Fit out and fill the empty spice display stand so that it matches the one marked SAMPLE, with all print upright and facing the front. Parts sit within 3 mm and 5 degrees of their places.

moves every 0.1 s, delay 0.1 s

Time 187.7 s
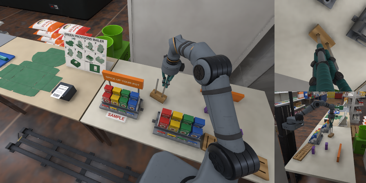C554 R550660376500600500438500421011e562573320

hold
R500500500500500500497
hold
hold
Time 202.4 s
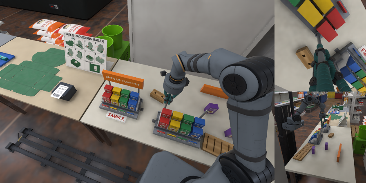C554 R547658342500600500467500406012e566556295

hold
hold
hold
hold
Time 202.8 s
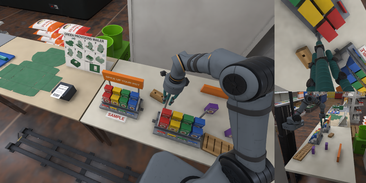C554 R547658342500600500467500406026e566556295

hold
hold
R500492500500500500540
R501482500501500500540
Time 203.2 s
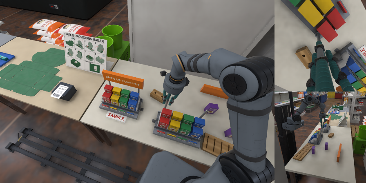C554 R547658342500600500467500406026e566555295

R505476502501498500540
R511476503500495500540
R522483506500489500540
R532493510501484499534
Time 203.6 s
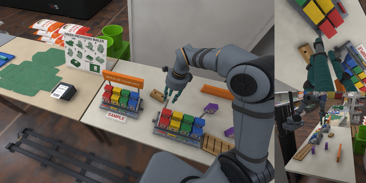C554 R551648343500600501472501404050e570552291

R540501512502480498500
R544505512502478498500
R548510513502476498500
R551514515503475498500
